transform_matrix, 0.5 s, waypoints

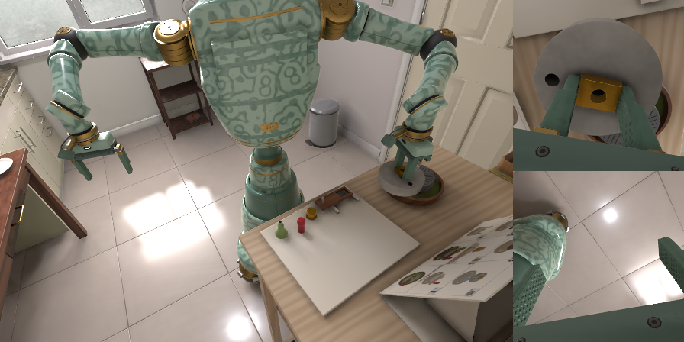R 260 -503 253, 0 0 -100, -1 -100 0, 110. L 391 342 174, -1 -1 -100, -100 1 1, 37. Base. Camera 928 -99 738, -75 3 -66, 14 98 -11
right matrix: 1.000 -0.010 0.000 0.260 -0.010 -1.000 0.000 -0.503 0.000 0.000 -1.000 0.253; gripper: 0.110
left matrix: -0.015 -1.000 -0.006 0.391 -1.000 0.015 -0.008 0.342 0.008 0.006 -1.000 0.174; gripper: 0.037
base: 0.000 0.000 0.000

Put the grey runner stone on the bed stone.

right matrix: 1.000 0.000 -0.001 0.260 0.000 -1.000 0.000 -0.503 -0.001 0.000 -1.000 0.253
left matrix: -0.605 -0.796 -0.007 0.330 -0.796 0.605 -0.009 0.429 0.011 0.000 -1.000 0.188; gripper: 0.027
base: 0.000 0.000 -0.001
